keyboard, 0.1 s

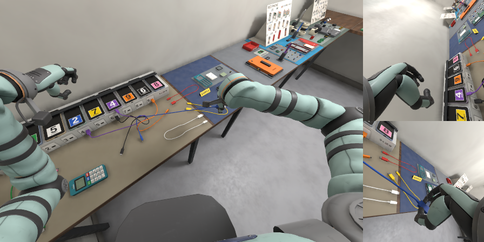R 167 407 356, 10 99 -1, 11 0 99, 5, tips 15 27 90, 15 52 92, 6 38 53. L -317 264 303, -14 88 46, -29 41 -87, 12, tips 14 -22 90, 14 -57 92, 5 -36 62. Base. Head -9 46. Camera 1329, 2 82 58, 100 -2 0

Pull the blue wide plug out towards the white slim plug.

R> x5 L> x1
